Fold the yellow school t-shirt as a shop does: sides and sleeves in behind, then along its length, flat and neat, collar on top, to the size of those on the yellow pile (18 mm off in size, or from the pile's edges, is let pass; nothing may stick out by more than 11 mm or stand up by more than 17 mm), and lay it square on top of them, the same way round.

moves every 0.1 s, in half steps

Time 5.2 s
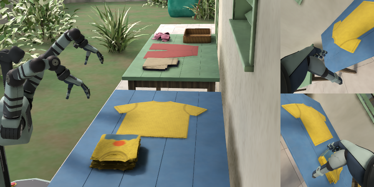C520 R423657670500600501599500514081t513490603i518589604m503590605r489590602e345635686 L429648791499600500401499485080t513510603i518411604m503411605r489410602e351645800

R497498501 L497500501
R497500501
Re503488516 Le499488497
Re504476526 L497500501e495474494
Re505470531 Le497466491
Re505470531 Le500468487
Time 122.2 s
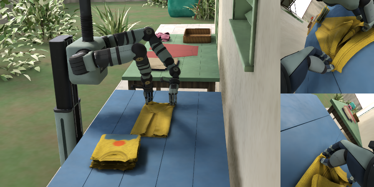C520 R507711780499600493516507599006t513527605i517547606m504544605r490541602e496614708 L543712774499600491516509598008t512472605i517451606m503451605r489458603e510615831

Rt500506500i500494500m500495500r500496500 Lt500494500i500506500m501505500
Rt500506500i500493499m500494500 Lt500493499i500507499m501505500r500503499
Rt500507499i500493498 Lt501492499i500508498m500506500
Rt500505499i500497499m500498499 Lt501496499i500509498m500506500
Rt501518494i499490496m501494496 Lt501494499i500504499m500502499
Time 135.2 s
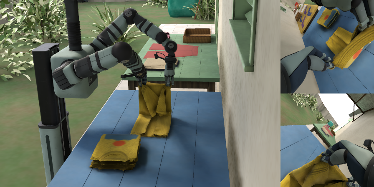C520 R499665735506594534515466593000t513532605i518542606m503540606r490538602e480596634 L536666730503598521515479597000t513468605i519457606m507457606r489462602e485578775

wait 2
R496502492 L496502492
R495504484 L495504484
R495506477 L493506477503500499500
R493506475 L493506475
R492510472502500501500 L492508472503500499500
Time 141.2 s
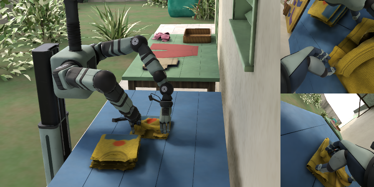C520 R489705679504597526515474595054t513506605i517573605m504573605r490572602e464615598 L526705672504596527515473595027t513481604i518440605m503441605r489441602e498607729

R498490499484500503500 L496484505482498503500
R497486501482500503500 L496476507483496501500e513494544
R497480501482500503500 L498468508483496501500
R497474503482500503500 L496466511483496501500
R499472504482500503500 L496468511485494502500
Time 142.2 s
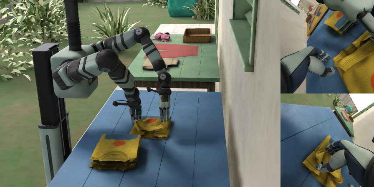C520 R489694678500600497516503599054t513506605i517572605m503573605r490572602e467596609 L525693677500600503504497600027t513481604i517441605m503441605r489441602e501600750

R500480506489500501500 L497480522496492501500
R500484506491500501500 L497484518496492501500
R500488506493500502500 L498486514498494499500
R501492503496500501500 L499492510
hold
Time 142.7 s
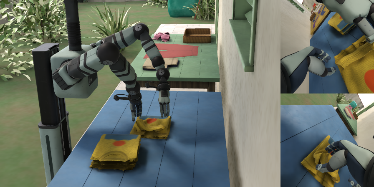C520 R490691679498599490516510598054t513506605i517572605m503573605r490572602e467591613 L525689681500600500498500600027t513481604i517441605m503441605r489441602e500597756

L497500501
hold
hold
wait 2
L498498499
hold
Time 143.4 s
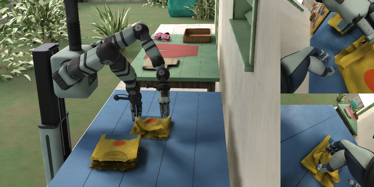C520 R490691679498599490515510598054t513506605i517572605m503573605r490572602e467591613 L525689681500600500498500600027t513481604i517441605m503441605r489441602e500597756

hold
hold
R502502507498500499500 L493500515502498501500
R507504513494500500500 L489500528504496501500
R510506516491500501500 L486502539506494500500
R513510519491500501500 L483504547508494500500
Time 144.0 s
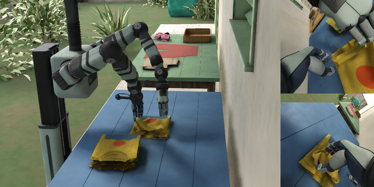C520 R492692681498599485515515598054t513506605i517572605m503573605r490572602e470591617 L523689687500600504496496600027t513481604i517441605m503441605r489441602e499595758

R514514517491500501500 L482508551510494501500
R512516514491500501500 L481512553510494501500
R507518511494500500500 L482518551510494501500
R502522507496500501500 L485520548508494500500
R499526502 L486524538506496500500
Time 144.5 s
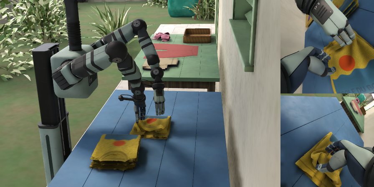C520 R494697684496598479515521597054t513506605i517572605m503573605r490572602e475593625 L519694700499599512490488599027t513481604i517441605m503441605r489441602e497592764

R498530499 L489528530506498500500e507516513
R498530499 L493532523e510522509
R498526499 L497534516
R497520497 L497536510
R497516495 L498538508
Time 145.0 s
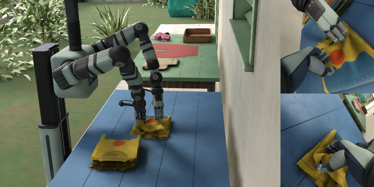C520 R494704684496598479515521597054t513506605i517573605m503573605r490572602e478598626 L518703705498599514490486598027t513481604i517441605m503441605r489441602e499597766

R497512491 L497534503
R497508489 L497528501
R497504491 L497516501
R496500492 Lr500501500
R496500492 Lt500494500i500503500m500501500r500504500
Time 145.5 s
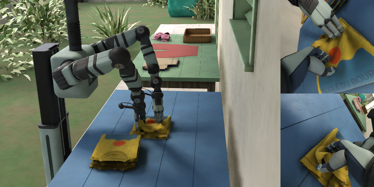C520 R494706681497598480515521597054t513506605i517573605m503573605r490572602e478599625 L517708706499599514490486598026t513481604i517441605m503442605r489441602e501601765

R497500491 Lt501489498i500506499m500503499r500505500
R495500488 Lt501487497i500507498m500504499r500505500
R496500486 Lt501492498i500505499r500505500
R495500484 Lt500499500i500501500
R495500484 Lt499504502i500499501m500500501
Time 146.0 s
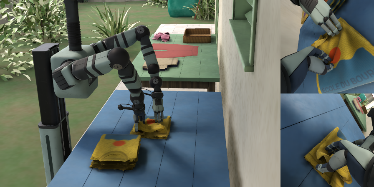C520 R493706678496598480515521597054t513506605i517573605m503573605r490572602e477599622 L517708706498599514490486598010t514470602i517448604m503445604r489448602e501601765

R495500484 Lt499505502m500500501r500502500
R495500482 Li500499501
R494500479 Lm500501500r500502500
R493500481 Lr500502500
R493500481i500499500 Lt500501500m500501500
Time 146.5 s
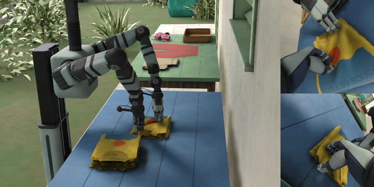C520 R492706673497598480515521597054t513506605i517573605m503573605r490572602e475599619 L517708706498599514490486598015t513474604i517447605m503446605r489451602e501601765

R494500479
R494500479 Lt500501500
R494500479
R494500479
R495500482 Lt500501500
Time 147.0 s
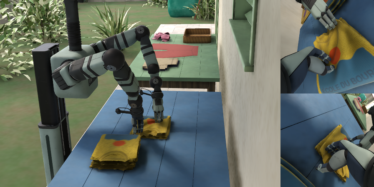C520 R491706667496598480515521597053t513506605i517572605m503573605r490572602e472598615 L517708706499599514490486598015t513475604i517447605m503446605r489451602e501601765

R495500484
R495500484
R494500486e492504485
R495502488e494508486
R495504490
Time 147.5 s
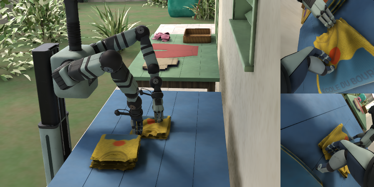C520 R490707663496598480515521597053t513506605i517572605m503573605r490572602e470599611 L517708706499599514490486598016t513475604i517447605m503446605r489451602e501601765

R496504492
R495504494
R497504495
R497502497
hold
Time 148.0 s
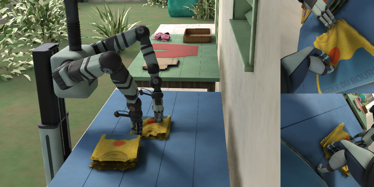C520 R489708662496598480515521597053t513506605i517572605m503573605r490572602e470600610 L517708706498599514490486598016t513475604i517447605m503446605r489451602e501601765

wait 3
Ri501500500
R498500499
hold
hold
R498492499 L498504499
R500482500m500499500 L498506499
R502474501
R501472503i499500500 L497502501
